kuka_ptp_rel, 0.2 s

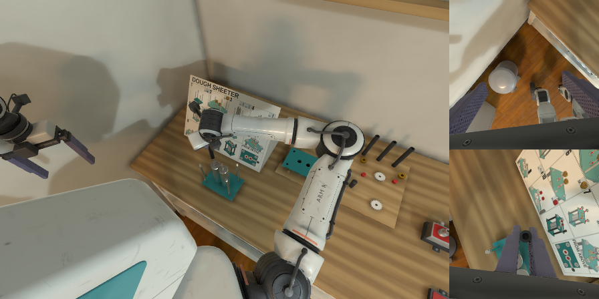R joints 110 50 -103 111 -96 73 53, 528 -200 211, 41 7 -91, 17 -99 0, 14. L joints 131 31 -116 74 123 -98 37, 509 222 347, 0 0 -100, 0 -100 0, 128. Torso joints 396. Base. Camera 45 -180 890, 54 -8 -84, -30 -95 -10

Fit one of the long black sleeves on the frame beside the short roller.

R: PTP_REL {A1 -2.97, A2 0.13, A3 -2.45, A4 0.90, A5 -4.04, A6 -3.51, A7 1.83}
R: GRIP(0.4)
L: PTP_REL {A1 -0.08, A2 -0.01, A3 -0.03, A4 0.01, A5 -0.03, A6 0.08, A7 -0.01}
